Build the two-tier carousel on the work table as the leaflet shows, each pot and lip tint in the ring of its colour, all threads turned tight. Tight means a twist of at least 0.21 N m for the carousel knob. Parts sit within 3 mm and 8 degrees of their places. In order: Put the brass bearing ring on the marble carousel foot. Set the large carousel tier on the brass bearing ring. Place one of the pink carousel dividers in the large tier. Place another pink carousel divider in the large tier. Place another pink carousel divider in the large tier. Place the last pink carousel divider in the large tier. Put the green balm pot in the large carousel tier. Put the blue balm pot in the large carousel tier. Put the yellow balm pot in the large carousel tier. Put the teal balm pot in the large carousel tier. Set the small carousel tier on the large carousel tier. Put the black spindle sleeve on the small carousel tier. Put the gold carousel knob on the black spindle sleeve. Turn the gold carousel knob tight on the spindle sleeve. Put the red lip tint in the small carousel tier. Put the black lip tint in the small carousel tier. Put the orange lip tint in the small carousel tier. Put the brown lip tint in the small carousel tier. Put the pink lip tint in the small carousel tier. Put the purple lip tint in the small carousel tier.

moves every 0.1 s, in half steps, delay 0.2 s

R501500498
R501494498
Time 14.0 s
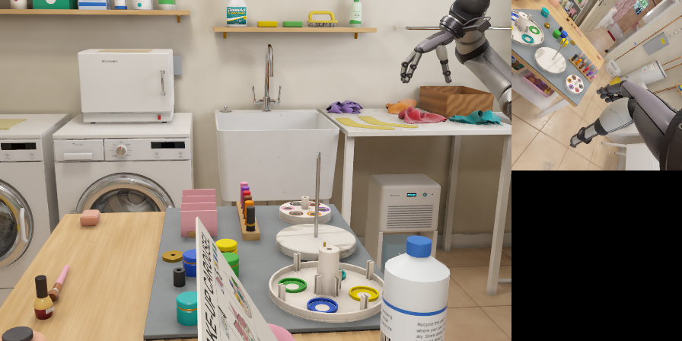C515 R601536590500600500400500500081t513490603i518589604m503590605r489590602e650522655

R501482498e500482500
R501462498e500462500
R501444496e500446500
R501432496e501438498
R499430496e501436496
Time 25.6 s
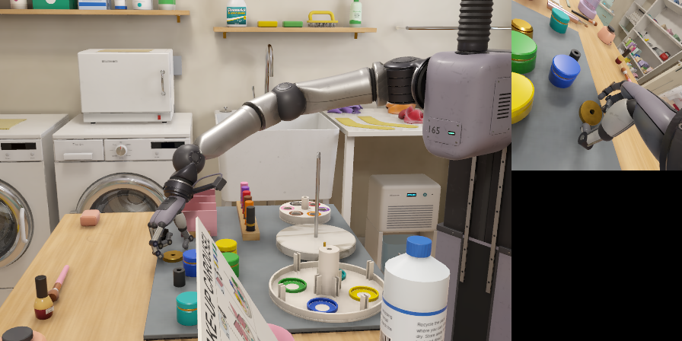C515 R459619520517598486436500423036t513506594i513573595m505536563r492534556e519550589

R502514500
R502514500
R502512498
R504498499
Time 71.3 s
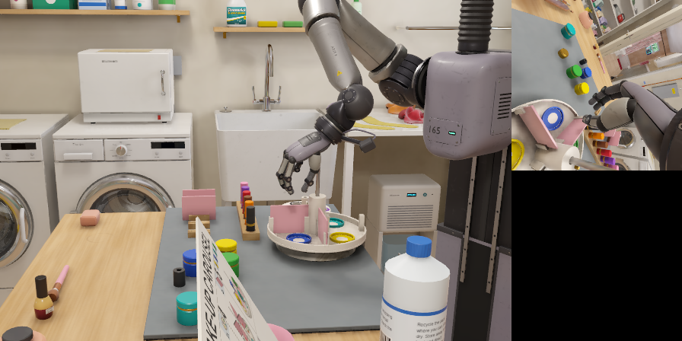C515 R518582524487597519407495463019t512524605i520555605m505555606r492534555e534493582

R428478509504450502500
R431480508504450502500
R431482508504450500500
R431484508504450500500
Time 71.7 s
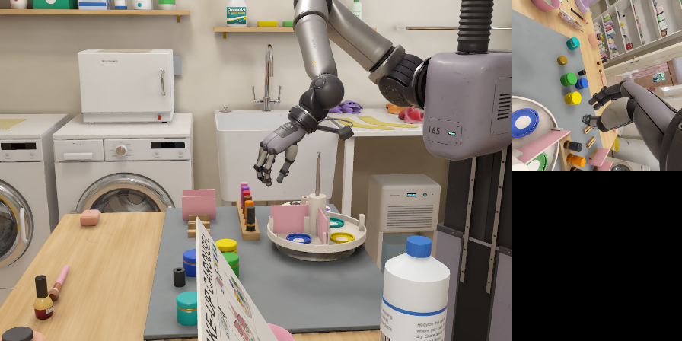C515 R505578525481597517423496436019t512524605i520555605m505555606r492534555e533494595

R431488508504450502500
R429490507504450502500
R429494507502450502500
R428496509502450502500
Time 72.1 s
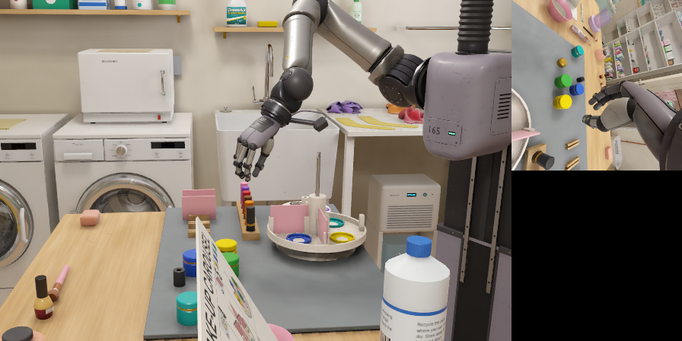C515 R495577526478596514441498419019t512524605i520555605m505555606r492534555e533496602

R428500509501452504500
R427504507501452506500
R427510507501450506500
R427516507503450506500
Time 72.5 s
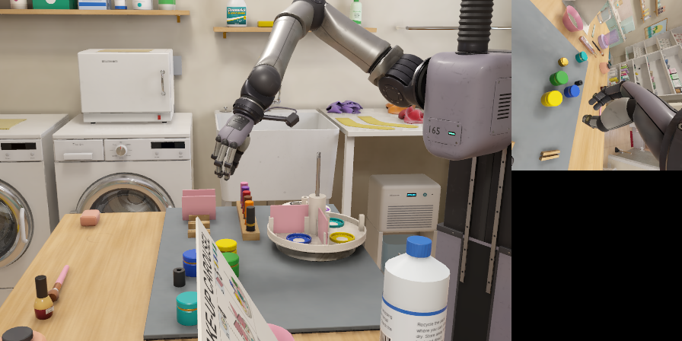C515 R483577528474596508464498407019t512524605i520555605m505555606r492534555e531499605

R426530511503450504500
R428544511501450504500
R436564512501456504500
R446580510500462504500
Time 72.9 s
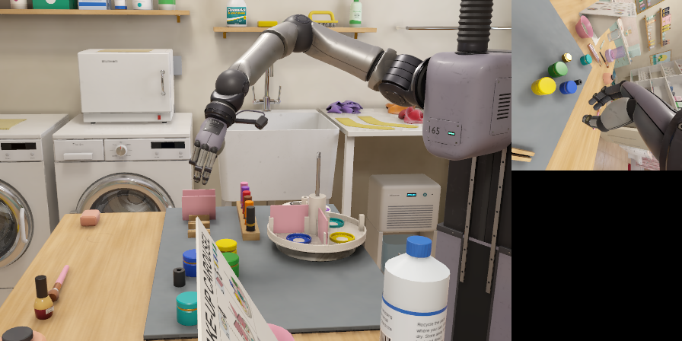C515 R471581529471596503491500400019t512524605i520555605m505555606r492534555e524515608

R465578508500474504500
R481568504500484504500
R494542501
R500522500
